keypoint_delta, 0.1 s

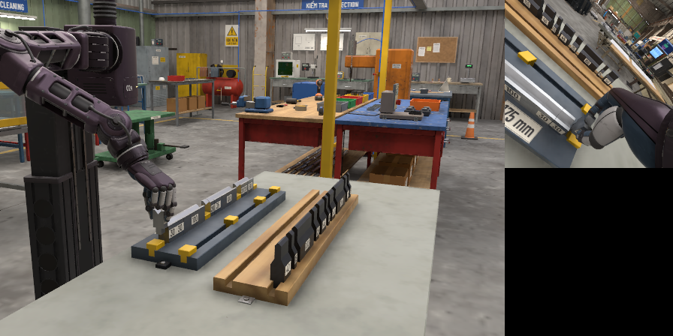R -184 313 933, 0 100 0, 92 0 -38, 12, tips 13 21 104, 12 55 106, 5 38 52, -9 35 47, -18 35 43. Base. Camera 404, 0 22 98, 100 -2 0

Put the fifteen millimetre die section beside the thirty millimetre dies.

R501503503511501496488501506t501515496i502484495r500500500l500500500 B500500500
